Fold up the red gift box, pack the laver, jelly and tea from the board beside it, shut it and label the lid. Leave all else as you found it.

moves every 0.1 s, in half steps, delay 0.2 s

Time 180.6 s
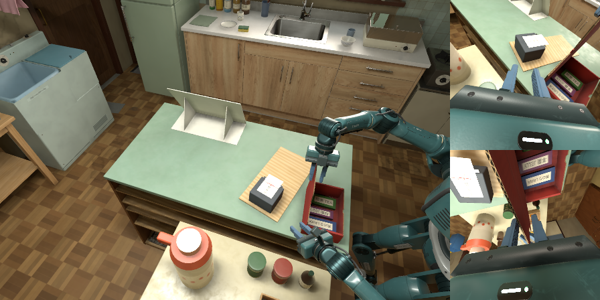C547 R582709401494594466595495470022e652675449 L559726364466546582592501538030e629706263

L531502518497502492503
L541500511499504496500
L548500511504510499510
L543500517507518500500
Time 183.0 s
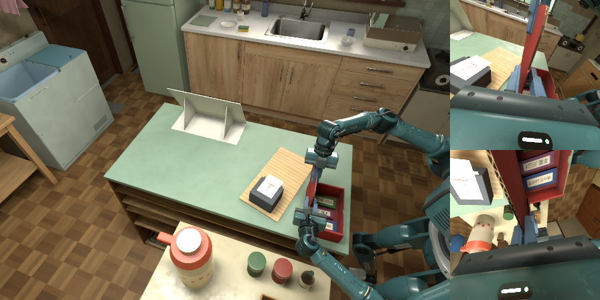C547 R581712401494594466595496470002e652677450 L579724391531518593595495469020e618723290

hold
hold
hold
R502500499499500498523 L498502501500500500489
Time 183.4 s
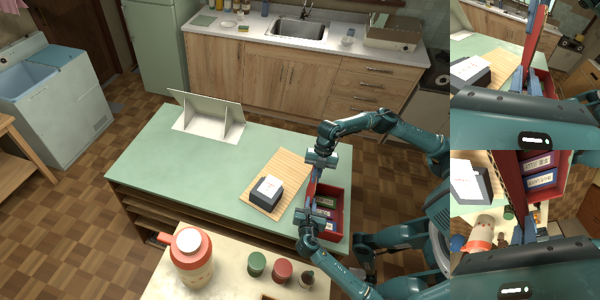C547 R581712401493594466595496469002e652677450 L579724391531517593595495469011e618723290

hold
hold
hold
hold
hold
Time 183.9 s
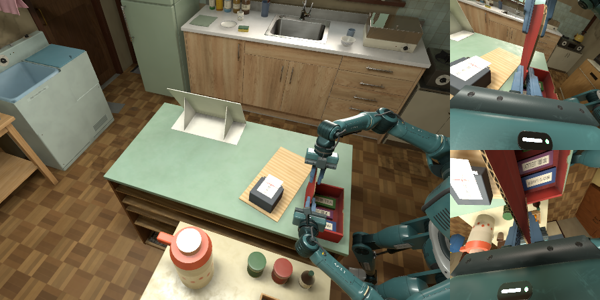C547 R582712401494594466595495470023e652677450 L579724392532517593595495469008e618723291

R502500506498500501500
R506500520495502503500
R513496542489506505500
R521494568482508505500
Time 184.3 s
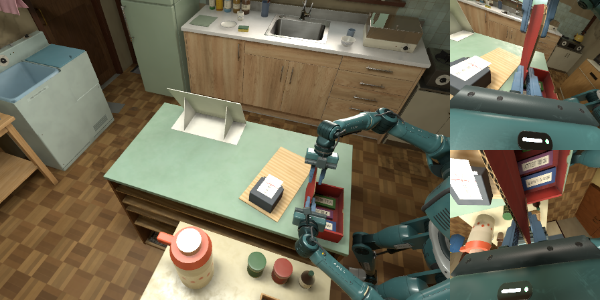C547 R582712401494594465595495470025e652677451 L579724392532517593595495469008e618723291

R526492583478510507500e556516595
R528492594477512508500
R527492592475512509503
R525494592475514509500
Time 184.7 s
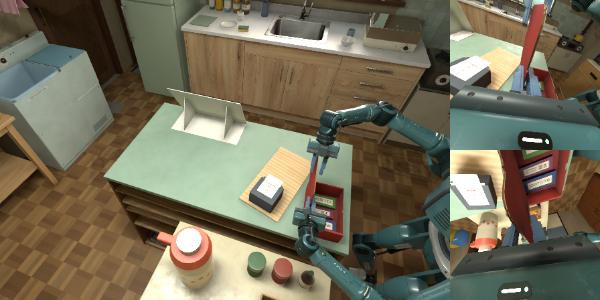C547 R586711414487589455593496465025e660680467 L579724392532517593595495469008e618723291

R517498587476518511504
R507502579477524513500
R495510575477530513500
R486512569477536515500
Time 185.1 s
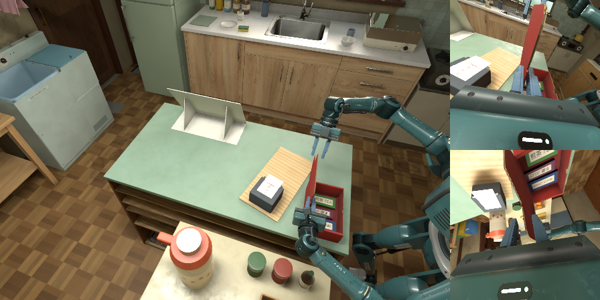C547 R591709434474578443589497455030e675686484 L579724391532517593595495469008e618723291

R483518561479538516500
R484526556481538515500
R487542542483536514500
R495558525486534514500
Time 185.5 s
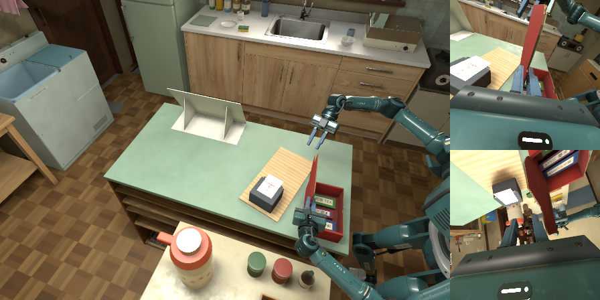C547 R589712449451564441575497434030e689694493 L579724391532517593595495469008e618723291

R504560502490526514500
R509552485494518509500e533512510
R515534471496510505500e520502506
R524518467e520496506
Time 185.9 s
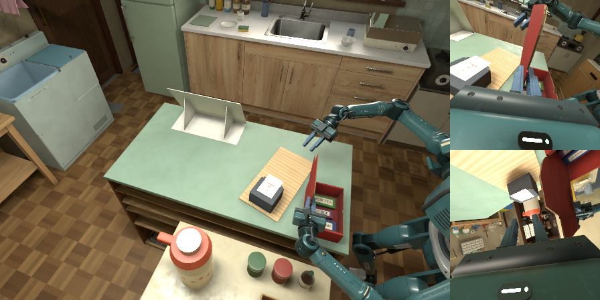C547 R588721455433553449559496419030e699701497 L579724391532517593595495469008e618723291

R531508467498498501503
R535502465498492501500
R528502460497482502511
R516502458493470504500
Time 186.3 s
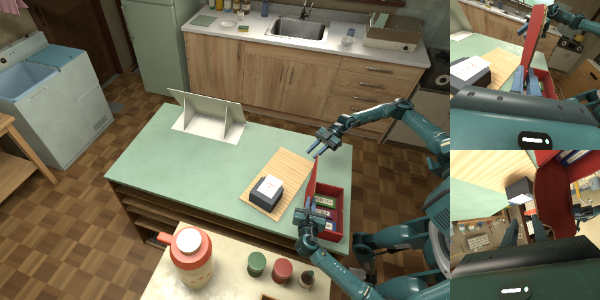C547 R593727449427549452554497416032e704700498 L579724391532517593595495469008e618723291

R501500458491462508516
R491498458489456509500
R489496457489454509512
R486494454487454509500
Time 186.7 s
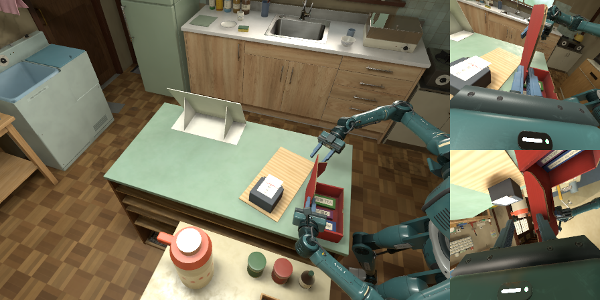C547 R596727441436544436569495428051e704705498 L579724391532517593595495469008e618723291

R486494454487460509500
R485492452486466507500
R487492456486474507489
R491494465487482506500
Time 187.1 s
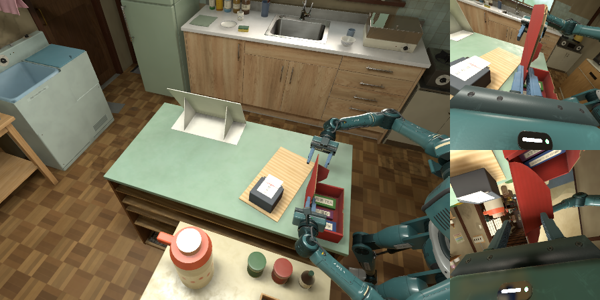C547 R594727432458533416589495454063e691712492 L579724391532517593595495468008e618723291

R494496473489488505474
R490494478491494504500
R489496483489496502475
R489498491492498503500
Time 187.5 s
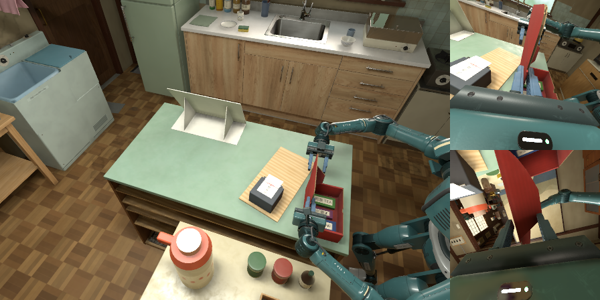C547 R592726425470523407595495468044e683717487 L579724391531517593595495469008e618723291

R493500493496500501490
R497500495497500499480
hold
R502500496500500500500
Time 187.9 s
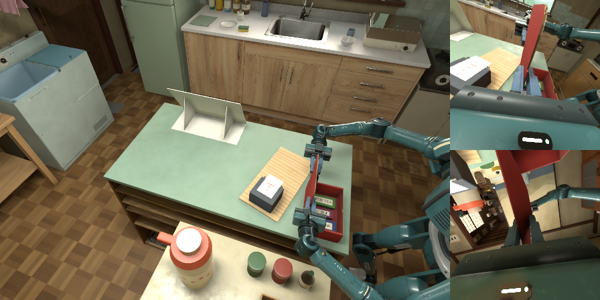C547 R590725423471517406595495470019e680719485 L579724391532517593595495469008e618723291

hold
hold
hold
hold
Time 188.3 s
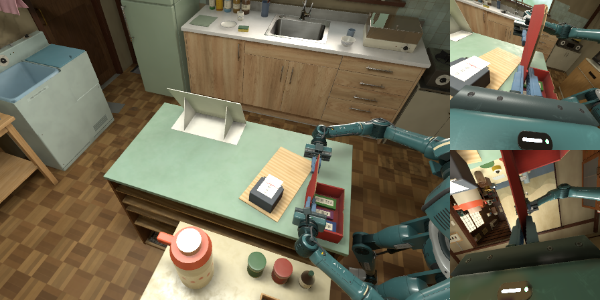C547 R590725423471517406595495470007e680719485 L579724391533517593594495467008e618723291

R501500497502500499500
R503502498502500499508
R507506500504500499500
R511512505508500497513
R517518515511498495500e512480514
R520518527516498495520e517476518
R524518544520498494500 Le500492493
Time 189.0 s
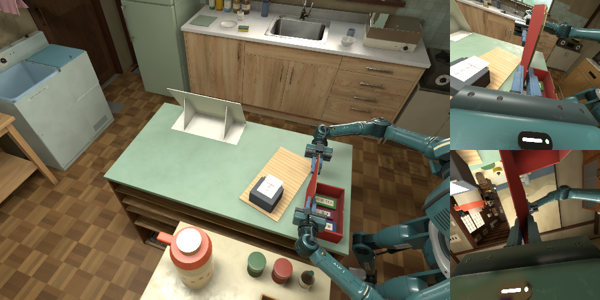C547 R591725423471518406595496469013e681719486 L579724391533517593594495467008e618723291

R521508558520500494515
R514494561522502493500
R504478553522506493505
R487448535522514493500
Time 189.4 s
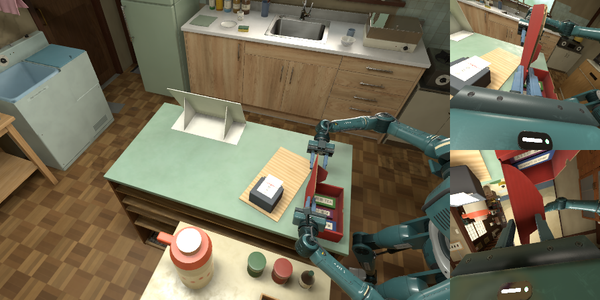C547 R596729431473532409595495470045e685713490 L579724392532517593595495469008e618722291

R473424520522520493503
R462410511520524494500
R458406509520526494503
R461410506523524495500
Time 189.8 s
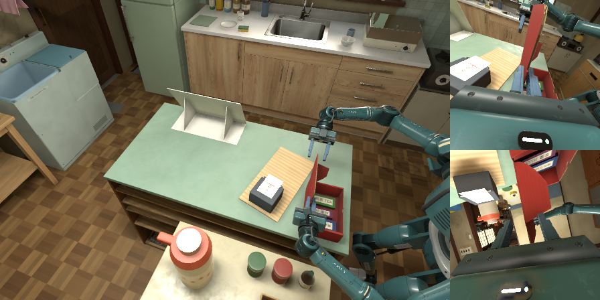C547 R594719440467548419592496460053e686704491 L579724392532517593595495469008e618722291

R462416501523520499500
R466434492527512504500
R469452482530502509504
R474470472534492516500
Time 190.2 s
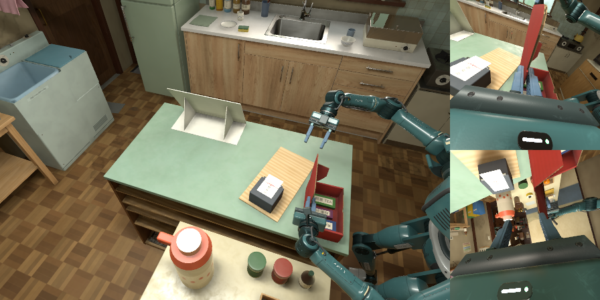C547 R585699441456561434583500444056e680689488 L579724392532517593595495469008e618722291

R479484464537486519500
R481490460539482520500e478462471
R480492458539482520500
R480496456534484518500
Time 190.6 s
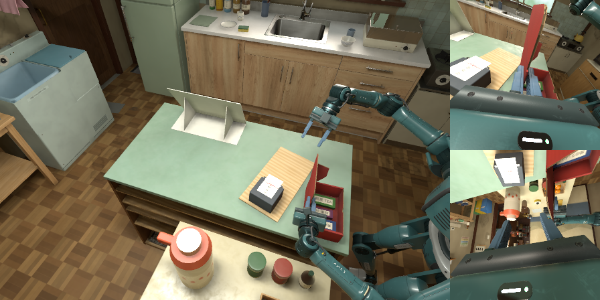C547 R580692436451571449584522450060e674681482 L579724392532517593595495469008e618722291

R481506453527486516500
R480516444518492510500
R479524439511496505500
R486530439
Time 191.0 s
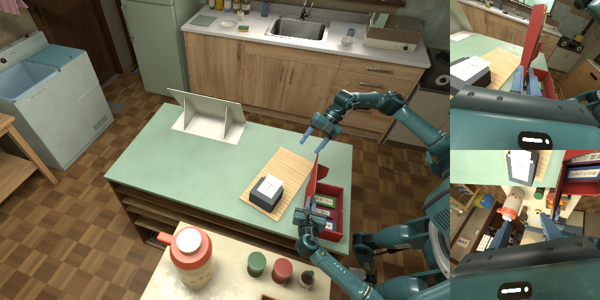C547 R575691426447576462585544470060e669675475 L579724392532517593595495469008e618722291

R495532446
R513528462498500497500
R532522479497500492500
R542520487495500484500 L497500499
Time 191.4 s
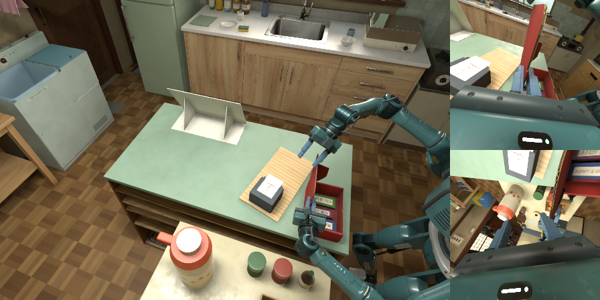C547 R572697413446576465584547473060e664675470 L579724392532517593595495469008e618722291

R544528487493500476503
R540536488491500468500
R534542490488500460509
R524548493487498458500
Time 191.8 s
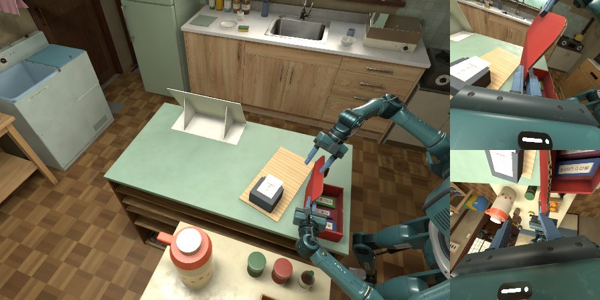C547 R579700409452579463587540472060e665675471 L579724392532517593595496469008e618722290

R520548494488498460500
R516548495489500462500
R516546495490500463497
R514540496491498468500
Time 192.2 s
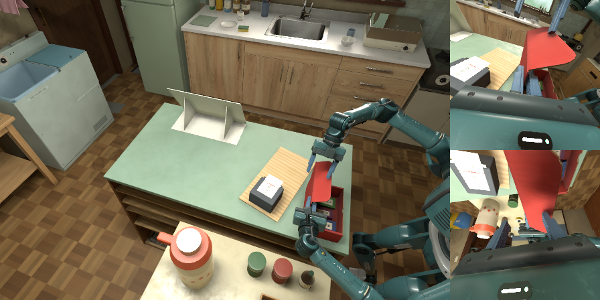C547 R585709408477586454595509469068e662680469 L579724392532517593595496468008e618722291

R512532497492498474487
R509524496495500482500
R506518498498500489490
hold
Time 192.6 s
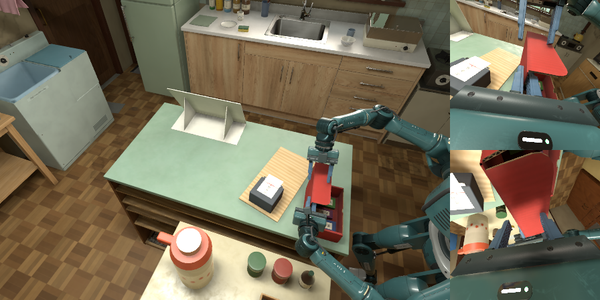C547 R588717407498585448594484470056e657685464 L579724392532517593595496468008e618722291

hold
R502510499
hold
hold
hold
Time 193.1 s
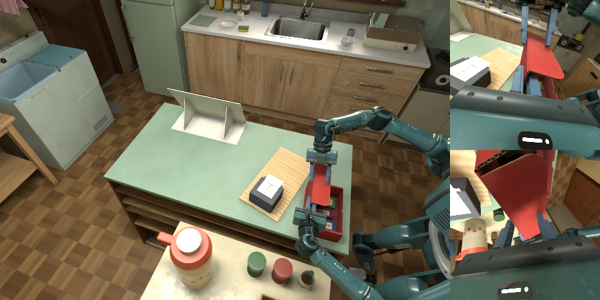C547 R589718406501585447593480470047e657685464 L579724392532517593595496468008e618722291

L496502498
L497504495497496499506
L499506491496496501500
L500512486494496502511
L502518477491498504500
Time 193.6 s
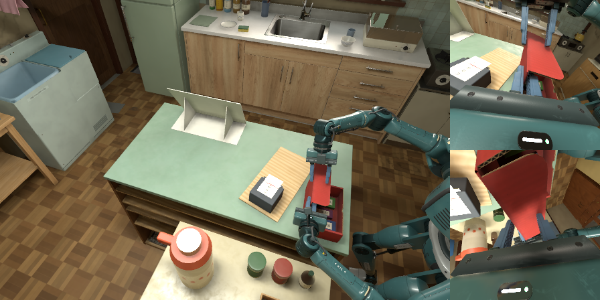C547 R589719406501585447593480470047e657686464 L579724392531517593595496469009e618722290

R500506500499500498500 L503514472487498506517
L498512461483500507500
L492512448482500505516
L489510443482500505500
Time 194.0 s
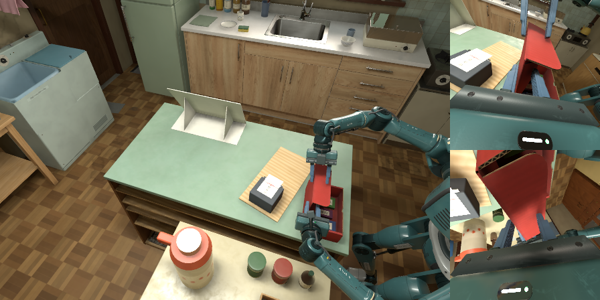C547 R589719406502585447593479471047e657686464 L580727386529526592596497471033e619721286

L490510442482500505504
L504516455488502503500
L521526467492502503489
L536534479
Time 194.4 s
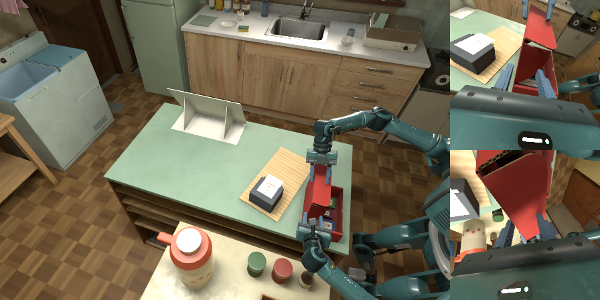C547 R589719406502585447593479471047e657686464 L578729374527539588596497471047e620716279

L542536484499500498478
L543538486497500499500
L540534488494498502481
L532530491488496503500
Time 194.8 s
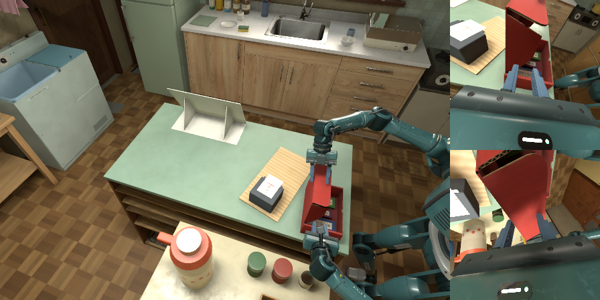C547 R589719406502584447593479471047e657686464 L586737369528541587596497471023e625718272

L526528495479494504488
L517522501469492508500
L513520506462492511500
L512518507459490510500
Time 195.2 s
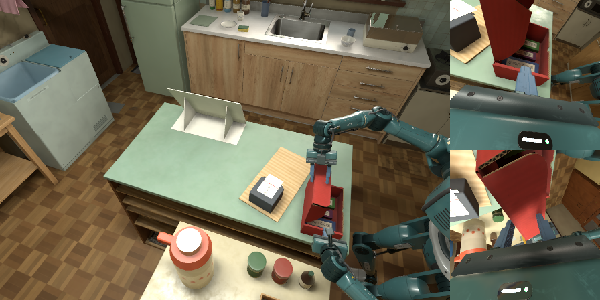C547 R589719406502585447593479471047e657686464 L593743368523552582597497475000e629717266

L511518505459490510500e477462520
L509516506459490510500
L506514506463490510500
L505510504473492506500
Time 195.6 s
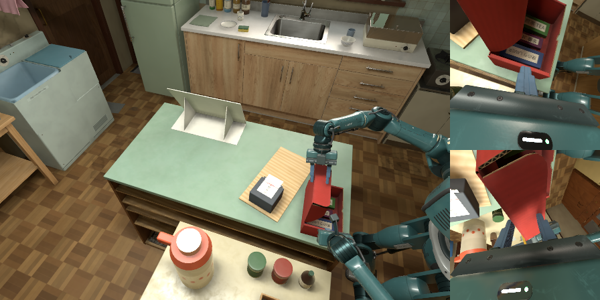C547 R589719406502585447593479471047e657686464 L595747369514573567598498482000e626710268

L504506502483494504500
L501504502492498503500
hold
hold
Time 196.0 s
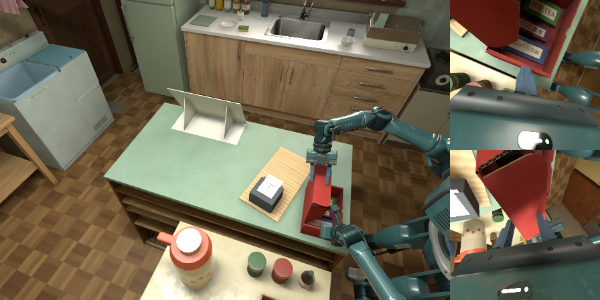C547 R589719406502584447593479471047e656686464 L597749370506586550599500488000e622705273

hold
L500510500
L499520503
L499524503
L499522503
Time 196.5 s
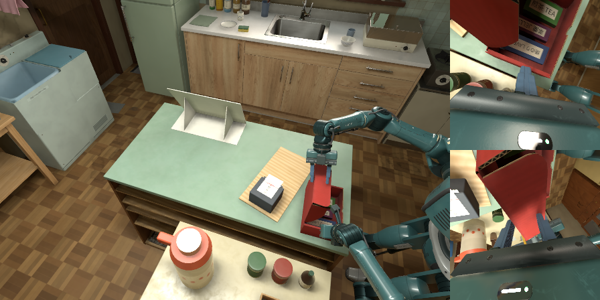C547 R589719406502584447593479471047e656686464 L596750370506587550599501488000e622706273

R504508499502500503500 L500520500
R515512497503500508500 L499518498
R530518495505500516500 L499518498
R541526492507498522500e542498553 L499520498
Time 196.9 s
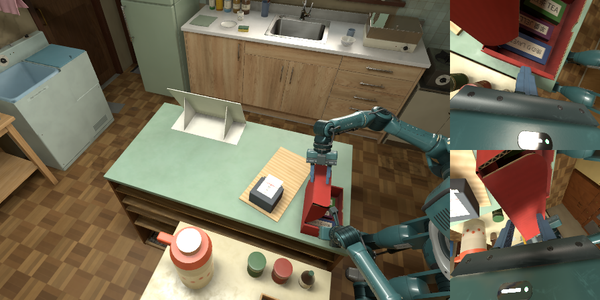C547 R590719406501585447594480471047e657686464 L596754371506586550599501488000e622707274

R548534492509498528500 L499520498496500498500
R549540491510500529500
R549544491509500532500
R547548491509498532497
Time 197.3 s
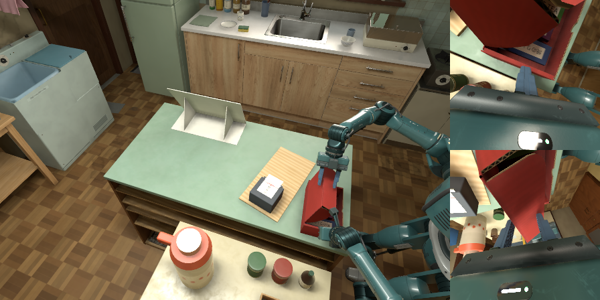C547 R598723404488586451596497471047e665686474 L596754371506586551599501488000e622708273

R542552491511498531500
R535554491510500529500
R529552493509500528500
R523550495508500523500
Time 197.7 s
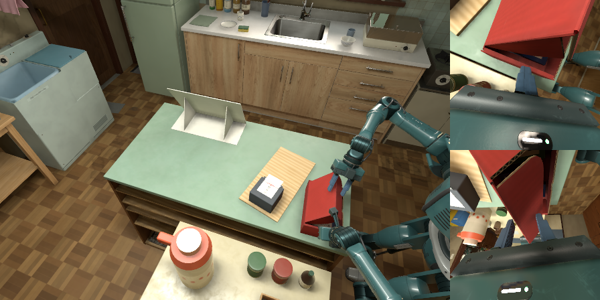C547 R608732401466584458593523472045e674687483 L596754371506586551599500488000e622708274

R515548497507500517500
R509544499504500514500
R506540501504500509503
R506538501502500503505e499516498
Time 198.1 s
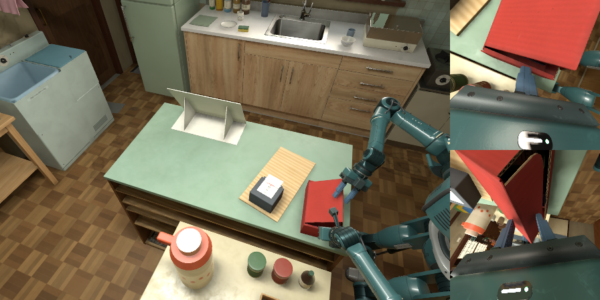C547 R613741399451578463587542474045e677690485 L596754371506586551599500488000e622708274

R507528500 Le498500504
R512520497500500500515
R514520496
R512526497500502500515
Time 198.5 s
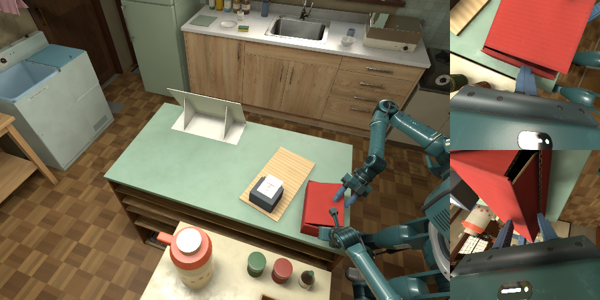C547 R615748399447576464585547475050e677694486 L596754371506586551599500488000e622708274

R509532499
R506536498
R504536499
R502532499
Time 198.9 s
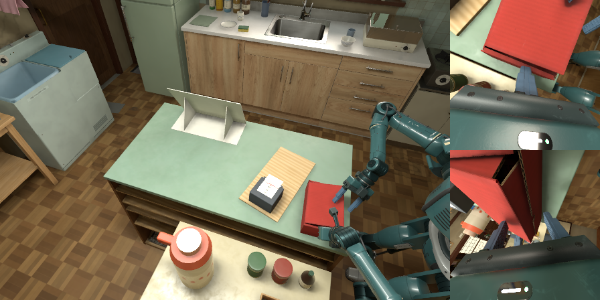C547 R618753398446576464584548474074e677697486 L596754371506586551599500488000e622707274

R500522500
R499514498
R499512498
R500512500499498496500
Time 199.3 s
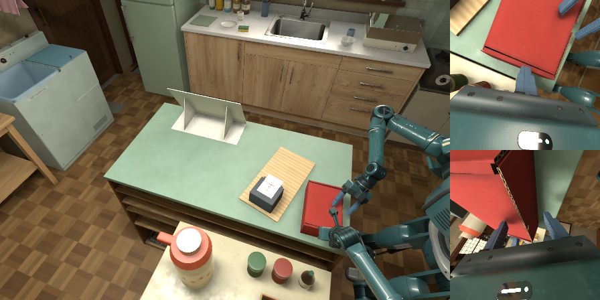C547 R619758398445576464584548474075e677702486 L596754371506586551599500488000e622707274

hold
hold
R499502498 L499510498
R499488498 L499496498
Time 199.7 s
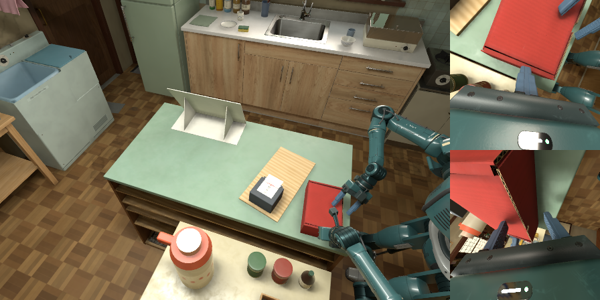C547 R619759398445575464583549474075e677702486 L596754371506586551599500488000e622707274

R497464499 L500474493497498499500
R497440502 L501450483501496502500
R488436510504498502500e507452503 L505448456501492502500
R472442523506494506500e512452507 L508458428503488501510e542478436
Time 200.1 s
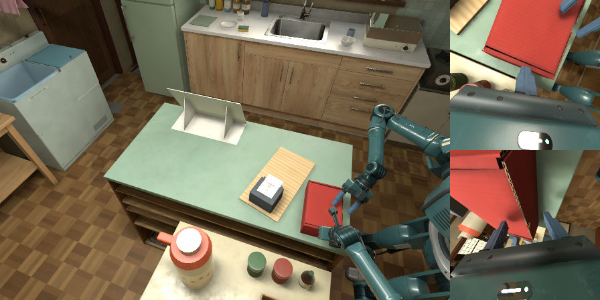C547 R619757398446576464584547474074e677699486 L596753371507586550599499488000e622706273

R450454540511486509500 L510468410504486499509
R433462554514482514495 L510470402507484500514
R421470566515480516500 L510474400506484498500
R415470571517478518491 L509472401504484499511
